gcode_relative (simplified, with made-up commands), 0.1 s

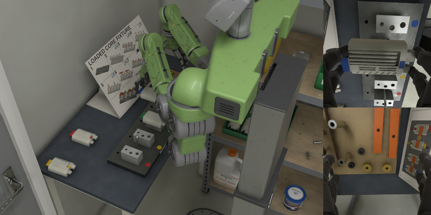R 452 -413 141, 0 0 -100, 100 1 0, 126, tips 18 -74 147, 18 74 147, -18 74 146, -18 -74 147. L 416 -172 157, 1 1 -100, -100 -2 -1, 94, tips 19 62 147, 18 -47 147, -18 -63 148, -18 61 148. Base. Camera -235 961 1355, 34 -63 -70, -89 -46 -2

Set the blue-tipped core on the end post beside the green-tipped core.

T2 G91 G1 X-8.6 Y-13.2 Z-6.2 A-0.1 B-0.1 C-0.2 S79.2
